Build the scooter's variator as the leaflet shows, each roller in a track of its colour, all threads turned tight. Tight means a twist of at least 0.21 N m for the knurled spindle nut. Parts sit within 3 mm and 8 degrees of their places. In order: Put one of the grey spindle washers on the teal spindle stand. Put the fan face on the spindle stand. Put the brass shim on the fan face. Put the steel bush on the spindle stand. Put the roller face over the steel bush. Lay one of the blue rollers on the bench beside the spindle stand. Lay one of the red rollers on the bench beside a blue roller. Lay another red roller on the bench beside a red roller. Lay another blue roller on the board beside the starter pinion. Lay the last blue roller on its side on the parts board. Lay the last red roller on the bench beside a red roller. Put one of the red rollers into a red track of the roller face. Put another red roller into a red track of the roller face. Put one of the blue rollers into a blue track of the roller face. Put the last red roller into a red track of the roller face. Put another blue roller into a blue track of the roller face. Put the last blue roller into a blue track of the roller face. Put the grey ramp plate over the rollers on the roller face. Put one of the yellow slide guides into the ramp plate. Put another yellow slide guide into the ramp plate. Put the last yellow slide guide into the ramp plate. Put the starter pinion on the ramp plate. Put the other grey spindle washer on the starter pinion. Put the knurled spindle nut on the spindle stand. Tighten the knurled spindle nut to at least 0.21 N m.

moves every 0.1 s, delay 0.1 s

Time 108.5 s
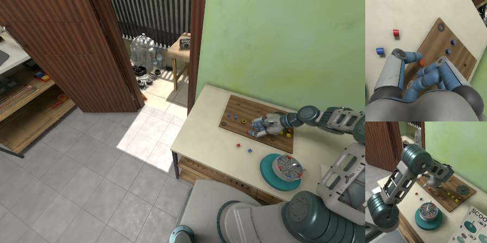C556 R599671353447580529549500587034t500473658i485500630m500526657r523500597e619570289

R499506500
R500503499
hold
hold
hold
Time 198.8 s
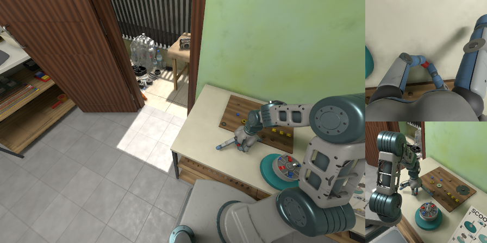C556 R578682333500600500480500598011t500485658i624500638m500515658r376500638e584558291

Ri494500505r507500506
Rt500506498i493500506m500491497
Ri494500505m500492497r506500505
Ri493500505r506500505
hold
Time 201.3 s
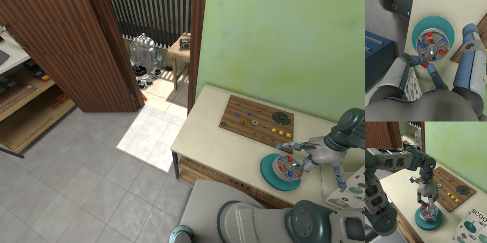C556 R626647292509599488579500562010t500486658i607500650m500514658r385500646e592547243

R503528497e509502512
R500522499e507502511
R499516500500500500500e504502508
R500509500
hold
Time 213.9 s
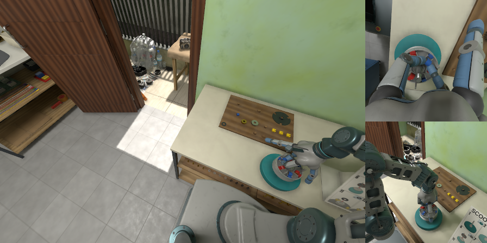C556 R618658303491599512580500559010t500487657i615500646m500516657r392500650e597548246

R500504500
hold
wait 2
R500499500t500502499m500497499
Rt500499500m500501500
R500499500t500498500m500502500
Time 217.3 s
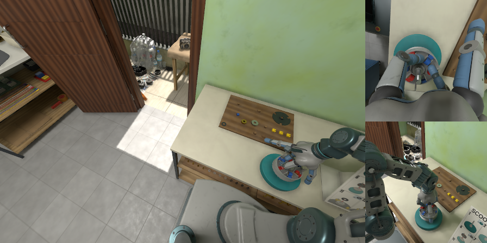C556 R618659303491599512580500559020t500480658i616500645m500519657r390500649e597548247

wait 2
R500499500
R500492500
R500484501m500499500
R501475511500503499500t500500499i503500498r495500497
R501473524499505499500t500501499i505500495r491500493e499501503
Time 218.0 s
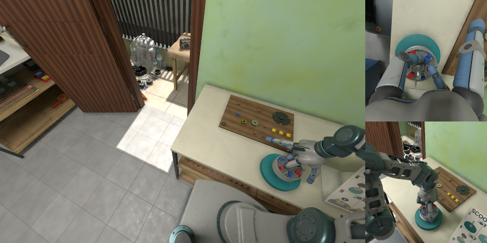C556 R618652305492599512581500558020t500480658i616500645m500519657r389500648e595548245

R501485543498508499500i506500495r490500492
R501500556497511499500i505500495r491500493
R495510565497514499500m500501500r495500496
R487513565498514498500i503500498r496500497
R479513563498514498500
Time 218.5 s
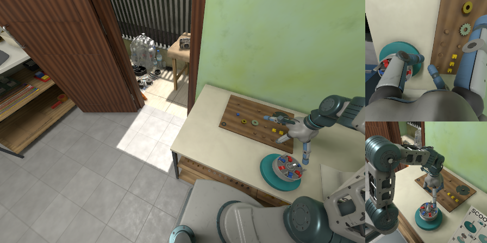C556 R616651332496600509592501540019t500481657i623500639m500519657r378500639e598551268

R474513562498515498500
R471513561498515498500
R468513559498514499500
R467513558498514499500
R468513557497514499500e483525554
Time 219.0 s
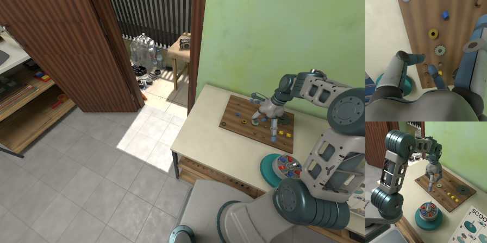C556 R599659367500600503599500512020t500481657i624500639m500520657r376500638e592559299

R470514553498513499500
R473517546499511500500
R481521533499508500500
R489524520500504500500
R496521508501502500500
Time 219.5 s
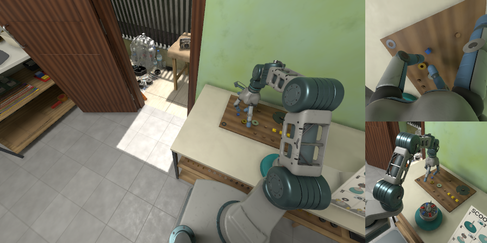C556 R589669385500600499600500497020t500481657i624500639m500520657r376500638e585571320

R499514502
hold
R501502500
hold
hold
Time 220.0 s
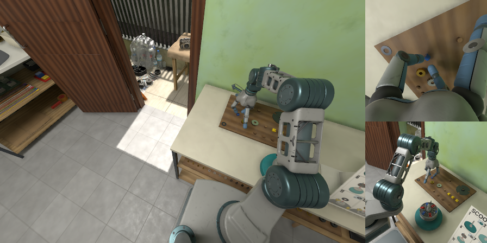C556 R589672386500600500600500496020t500481657i624500639m500520657r376500638e585573322

hold
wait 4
R500504499500499500500t500497500m500503500
R500509499
R500513499500499500500
R500514500500499500500
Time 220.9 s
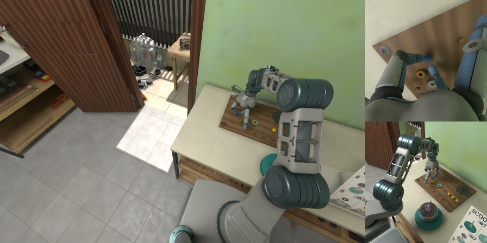C556 R589675385500600500600500498025t500478657i624500638m500522657r376500638e585574322

R500512500
R500508500
hold
hold
hold
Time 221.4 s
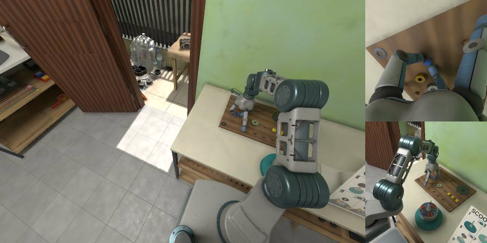C556 R589678385500600500600500498025t500478657i624500638m500522657r376500638e585576323

Rt500505500m500495500
hold
Rt500505500
Rt500505500m500495500
Rt500505500m500495500
Rt500505500m500495500
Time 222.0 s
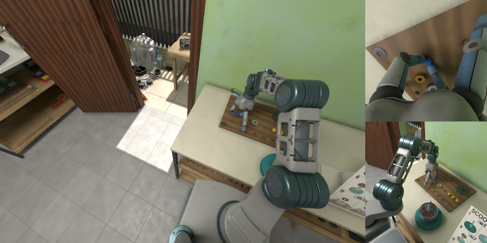C556 R589678385500600500600500498012t500485658i624500638m500516658r376500638e585576323

Rt500501499m500498499
Rt500504497i498500502m500494496r502500502
Ri495500504r505500505
Rt500505498i494500506m500493497r507500506
Ri493500505r506500505
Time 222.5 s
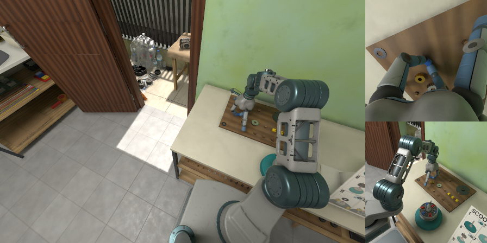C556 R589678385500600500600500498010t500486657i620500642m500515657r380500642e585576323

Ri493500505
Ri494500504r505500503
R500499500i493500505r505500503
R500493499i494500504r505500504
R503485496500502500500i495500503r506500504
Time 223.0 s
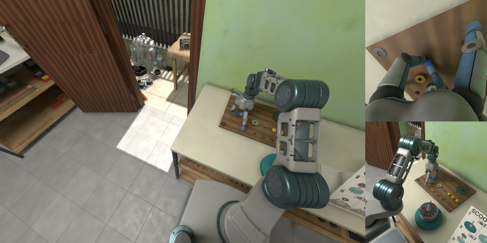C556 R589677385500600500600500498010t500487657i610500649m500516658r388500647e585575323

R514482483501509500500
R525482468502517500500r501500500
R535483455502523499500r502500501
R538483450502526499500
R538484447502527499500e519478450
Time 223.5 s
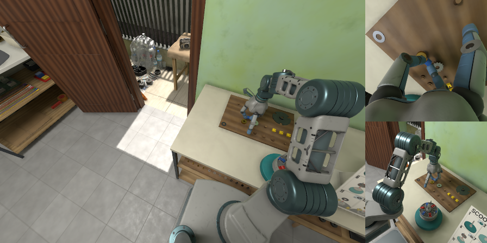C556 R603668368502600504594500467010t500487657i607500651m500516658r392500650e592563306

R536484445502527499500
R534484442502528499500
R530484442502528499500
R526484441501528498500
R522484439501528498500
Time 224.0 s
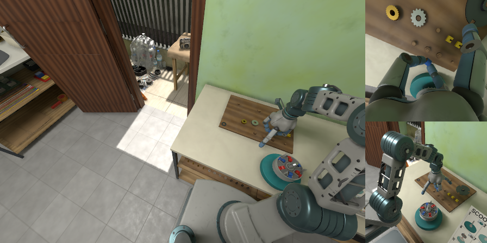C556 R620660338507600507566501425010t500487657i607500651m500516658r393500651e597553278

R518485438501527498500
R515485437500527498500
R512486441500525498500
R510489449500522498500
R508496460499517498500
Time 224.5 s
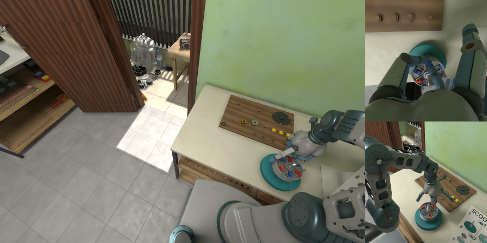C556 R628652304514599504521501402010t500487657i607500651m500516658r393500651e593547250

R506503471499513499500e499500482
R504508484499507499500e504501493
R502509494
R500506501
Rm500492496
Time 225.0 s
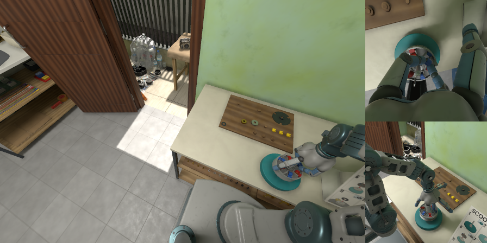C556 R629655298515599502513500401010t500487657i607500651m500516658r393500651e593547246

hold
hold
hold
hold
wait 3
R500503501
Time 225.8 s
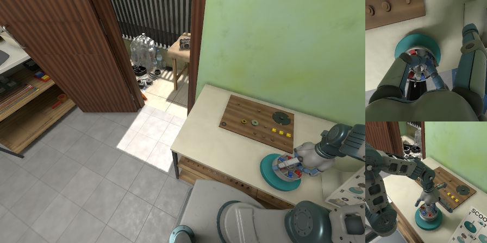C556 R629656298515599502513500401010t500486657i607500651m500515657r393500651e593547246

R500507501
R499508501500501500500
R499506500
R500503500500500500500
hold
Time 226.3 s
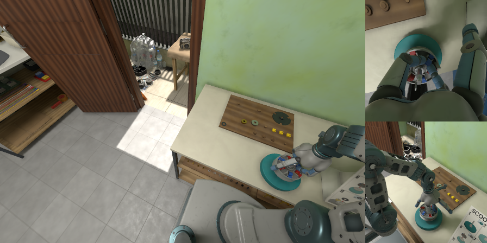C556 R629659299515599502512500401010t500486657i607500651m500515657r393500651e594548249

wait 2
Rt500502499m500496498
R500499500t500499500m500499500
Rt500498500m500502500
Rt500496500m500504500
hold
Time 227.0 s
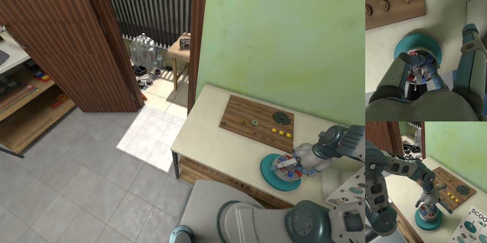C556 R629658299515599502512500401014t500484657i607500651m500517658r393500651e594548249

hold
Rm500502500
hold
Rm500502500
Rt500499500
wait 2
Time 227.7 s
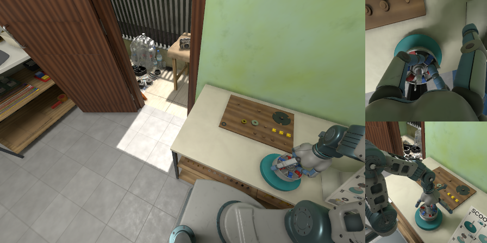C556 R629658299515599502512500401018t500482657i607500651m500519657r393500651e594548249

Rm500502501
R499496500
R499489500
R503484507500497500500
R507482519500491501500t500499500i508500495m500499500r492500495
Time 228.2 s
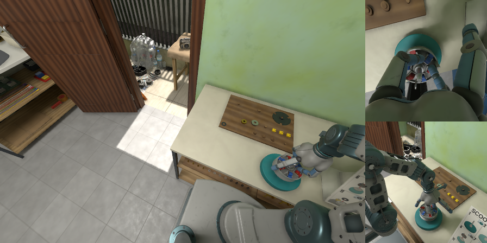C556 R630654300515599502514500401021t500481657i607500651m500521658r393500651e593547247

R513488535499485502500i511500492r488500491
R518500548499479503500i512500492r487500490
R521510556499475503500i509500493m500499500r490500492e526513550
R522514559499474502500i507500494
R521514559499474502500r496500497
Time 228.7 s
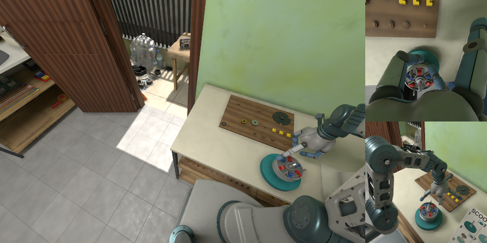C556 R637654321509599504546500411020t500481657i621500641m500520658r379500640e603552267

R521513560499473502500
R521513559499473502500
R521513559499474502500i501500499
R521513559499474501500
R521514559499474501500
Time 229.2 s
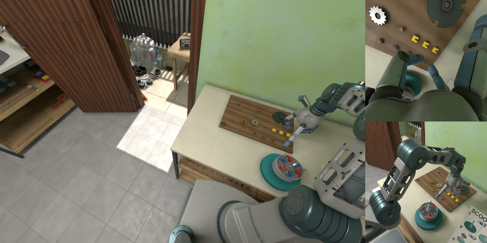C556 R649661355502600503585500447020t500481657i624500638m500519658r376500638e614568296

R520513555498476501500
R518512550498478500500
R513513540499482500500
R510515529500488499500
R507515517500493499500
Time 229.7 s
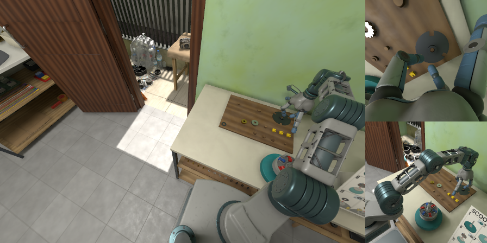C556 R657668377499600500598501478020t500481657i624500638m500519658r376500638e619592319

R503513508
R501508503i502500499
Ri502500498
hold
Ri504500497
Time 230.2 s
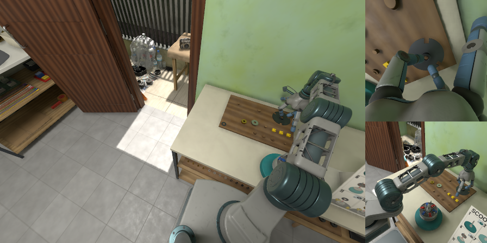C556 R658672380500600500599500483020t500481657i619500642m500519658r376500638e619596321

Ri506500494
Ri504500496
Rt500489504i500500499m500511504r504500504
Rt500465507i491500506m500535507r514500510
Rt500445505i481500513m500558504r523500516
Rt500444497i477500514m500561496r525500515
